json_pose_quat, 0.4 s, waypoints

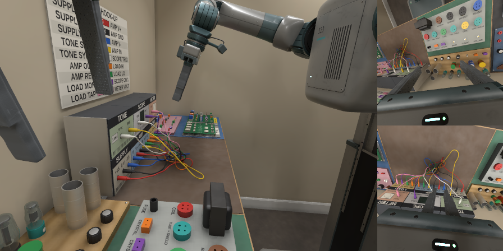R 551 -77 269, 32 0 -95, 1 100 1, 25. L 616 385 314, 3 -33 -94, 9 94 -33, 128. Base. Camera 463 610 367, 6 -96 -28, -100 -8 3
{"right": {"position": [0.551, -0.077, 0.269], "rotation": [0.160, 0.006, 0.987, 0.002], "gripper": 0.025}, "left": {"position": [0.616, 0.385, 0.314], "rotation": [0.020, 0.040, 0.985, -0.167], "gripper": 0.128}, "base": [0.000, 0.000, 0.000]}

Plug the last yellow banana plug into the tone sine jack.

{"right": {"position": [0.518, -0.098, 0.279], "rotation": [0.155, 0.007, 0.988, 0.000]}, "left": {"rotation": [0.020, 0.040, 0.985, -0.166]}}
